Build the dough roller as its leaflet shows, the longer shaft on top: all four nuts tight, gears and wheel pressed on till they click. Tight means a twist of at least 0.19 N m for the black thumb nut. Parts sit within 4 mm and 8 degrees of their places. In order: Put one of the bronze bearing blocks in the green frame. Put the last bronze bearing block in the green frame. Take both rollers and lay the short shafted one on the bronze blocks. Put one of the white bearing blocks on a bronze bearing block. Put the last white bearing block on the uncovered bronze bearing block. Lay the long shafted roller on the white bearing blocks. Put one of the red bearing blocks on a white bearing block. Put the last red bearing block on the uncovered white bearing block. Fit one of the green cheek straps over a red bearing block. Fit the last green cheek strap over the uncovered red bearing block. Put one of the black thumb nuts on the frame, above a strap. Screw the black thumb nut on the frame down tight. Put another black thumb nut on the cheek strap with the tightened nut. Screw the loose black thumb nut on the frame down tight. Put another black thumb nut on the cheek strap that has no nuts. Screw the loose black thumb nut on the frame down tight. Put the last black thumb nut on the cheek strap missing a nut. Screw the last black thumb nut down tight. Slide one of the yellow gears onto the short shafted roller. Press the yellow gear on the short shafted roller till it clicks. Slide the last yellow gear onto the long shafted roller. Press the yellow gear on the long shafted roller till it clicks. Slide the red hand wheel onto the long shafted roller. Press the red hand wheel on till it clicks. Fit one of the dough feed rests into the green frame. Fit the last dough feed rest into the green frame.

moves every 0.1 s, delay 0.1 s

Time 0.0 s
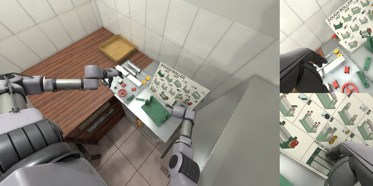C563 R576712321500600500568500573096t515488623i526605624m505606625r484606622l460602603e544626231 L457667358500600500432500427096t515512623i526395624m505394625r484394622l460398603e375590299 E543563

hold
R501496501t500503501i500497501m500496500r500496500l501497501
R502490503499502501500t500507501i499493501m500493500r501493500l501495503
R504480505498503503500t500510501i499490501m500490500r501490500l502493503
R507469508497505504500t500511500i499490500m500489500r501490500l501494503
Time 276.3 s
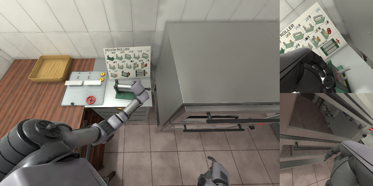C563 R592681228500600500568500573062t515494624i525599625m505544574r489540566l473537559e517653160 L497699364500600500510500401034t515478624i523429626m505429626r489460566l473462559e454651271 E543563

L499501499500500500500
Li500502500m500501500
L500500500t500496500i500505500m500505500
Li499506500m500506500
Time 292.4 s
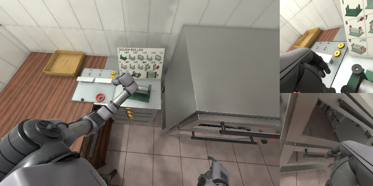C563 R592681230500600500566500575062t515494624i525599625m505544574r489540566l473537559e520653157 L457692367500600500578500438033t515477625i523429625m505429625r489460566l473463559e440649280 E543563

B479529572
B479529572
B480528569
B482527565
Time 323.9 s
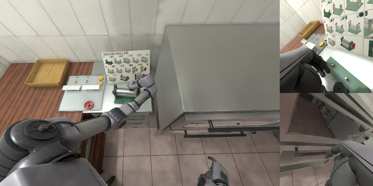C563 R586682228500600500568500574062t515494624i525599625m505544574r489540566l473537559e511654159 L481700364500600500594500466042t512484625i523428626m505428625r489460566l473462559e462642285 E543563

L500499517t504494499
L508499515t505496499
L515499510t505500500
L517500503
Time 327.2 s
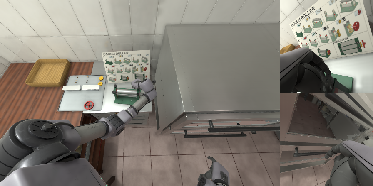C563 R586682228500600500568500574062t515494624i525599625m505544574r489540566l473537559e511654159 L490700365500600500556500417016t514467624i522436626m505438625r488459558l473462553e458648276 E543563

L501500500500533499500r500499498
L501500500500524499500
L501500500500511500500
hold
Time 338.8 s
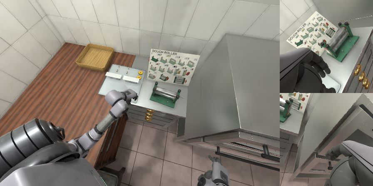C562 R590677235500600500566500575096t515488623i526606624m505606625r489540566l473537559e517649164 L481677331500600500434500425033t515477624i523429626m505429626r489460566l473463559e419649250 E543563

B533502574
B534502577
B536503581
B537503583
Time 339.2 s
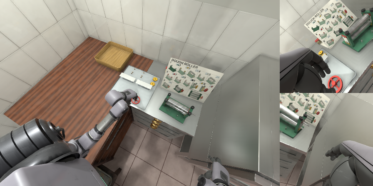C563 R593682236500600500565500576096t515488623i526606624m505606625r489540566l473537559e521655164 L482682330500600500435500424033t515477624i523429626m505429626r489460566l473463559e422654248 E543563

B537503584
B538503585
B538503584
B538503586
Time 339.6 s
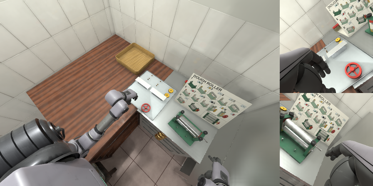C563 R593681231500600500566500575096t515488623i526606624m505606625r489540566l473537559e520653161 L484681328500600500434500425033t515477624i523429626m505429626r489460566l473463559e422653247 E543563

B536502583
B537502584
B536502581
B535503577
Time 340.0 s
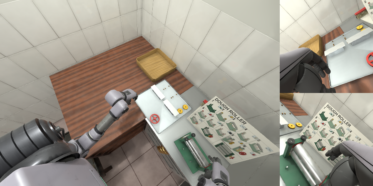C563 R593683231500600500566500575096t515488623i526606624m505606625r489540566l473537559e520655161 L483683327500600500434500425033t515477624i523429626m505429626r489460566l473463559e422655246 E543563

B533503574
B531502570
B530501568
B528501563
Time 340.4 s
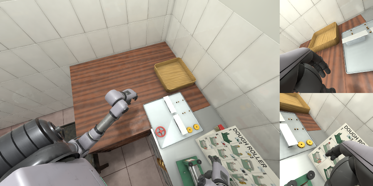C563 R591683231500600500567500575096t515488623i526606624m505606625r489540566l473537559e517656160 L482683327500600500434500425033t515477624i523429626m505429626r489460566l473463559e420655247 E543563

B526501558
B524501553
B521501547
L500500500 B518501541
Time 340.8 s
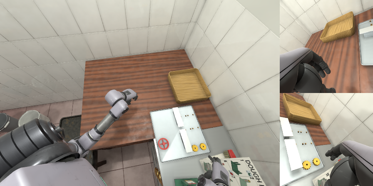C563 R595682231500600500567500574096t515488623i526606624m505606625r489540566l473537559e521654161 L487682329500600500433500426033t515477624i523429626m505429626r489460566l473463559e425654248 E543563

B516501536
B513500528
B510500523
B506500516
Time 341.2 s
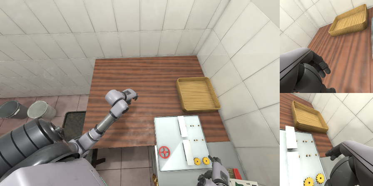C563 R594681228500600500568500573096t515488623i526606624m505606625r489540566l473537559e519653159 L487681326500600500432500426033t515477624i523429626m505429626r489460566l473463559e424653246 E543563

B504500509
hold
hold
hold
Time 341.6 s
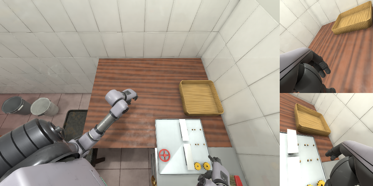C563 R595682230500600500569500572096t515488623i526606624m505606625r489540566l473537559e519655161 L489682330500600500431500427033t515477624i523429626m505429626r489460566l473463559e425654251 E543563

hold
hold
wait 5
R505505499498500497500t500506501i500499500m500498500
R511512499495499493500t500510501i500496501m500495500
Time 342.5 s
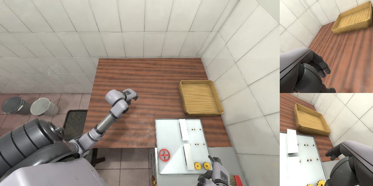C563 R595682230500600500569500572096t515488623i526606624m505606625r489540566l473537559e519654161 L489682330500600500431500427033t515477624i523429626m505429626r489460566l473463559e425654251 E543563

R518522498491499487500t499512501i499493501m500492500
R525530497488499482500t499512501i499490501m500490501
R530536495486499478500t500511500i499489500m500489500
R532537495486498477500t500512500i499490500m500489500
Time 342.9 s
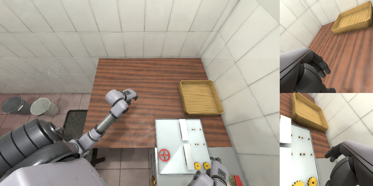C563 R603691228517598488568497573083t515500624i525598626m505599625r489540566l473537559e516655166 L489682330500600500431500427033t515477624i523429626m505429626r489460566l473463559e425654251 E543563

R525531497488498481500t500505500i499490500m500489500
R518522498491498486500t500505500i499490500m500489500
R515517498493499489500t500505500i500499500m500499500
R514516498494499490500t500511499i500499500m500499499r500500498l500501498
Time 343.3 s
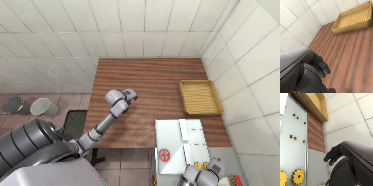C563 R615704226543586472564492576060t515510624i524585626m505585625r489540566l473537559e517656171 L489682330500600500431500427033t515477624i523429626m505429626r489460566l473463559e425654251 E543563

R513516498494499491500t500501500i500498500m500498500r500499500l500501500
R511513498495499492500t500501500i500498500m500497500
R506508499t500505500i500495500m500494500r500500499l500500499
Rt500498500i500498500m500498500r500501501l500499501
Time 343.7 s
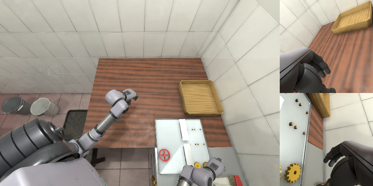C563 R621710225554576465562491578052t515515624i524583626m505582625r489540566l473538559e521656172 L489682330500600500431500427033t515477624i523429626m505429626r489460566l473463559e425654251 E543563

hold
Rm500501500r500500501
R500502500
R500509500
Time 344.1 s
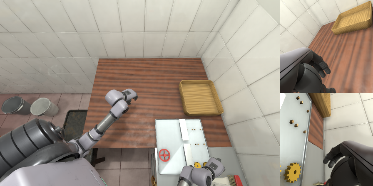C563 R622711225555576465562491578051t515514624i524581626m505580625r489540566l473537560e522656172 L489682330500600500431500427033t515477624i523429626m505429626r489460566l473463559e425654251 E543563

R500519500
R499531501500500499500
R499539501
R499535501
